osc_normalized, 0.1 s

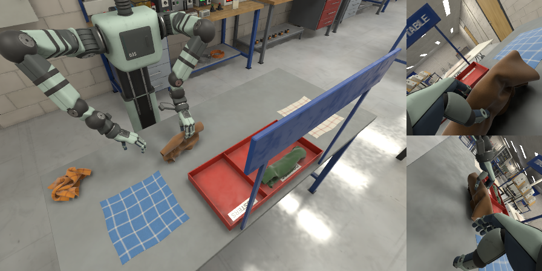R 430 -220 90, 0 0 -100, 55 83 0, 66, tips 13 0 104, 18 78 105, 3 78 105, -11 79 103. L 496 1 82, 23 -20 -95, -97 1 -24, 15, tips 15 -18 105, 17 -48 105, 1 -42 107, -11 -40 103. Base. Camera 1086 -309 770, -57 40 -72, 58 82 -1

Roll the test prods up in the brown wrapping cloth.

[0.000, 0.000, 0.000, 0.000, 0.000, 0.000, -0.63, 0.000, 0.000, 0.000, 0.000, 0.000, 0.000, 0.000, 0.000, 0.000, 0.000, 0.000, 0.000, -0.027, 0.000, -0.017, 0.001, 0.009, 0.000, 1.00, 0.000, 0.000, 0.000, 0.000, 0.000, 0.000, 0.000, 0.000, 0.000, 0.000, 0.000, 0.000, 0.000, 0.000, 0.000]
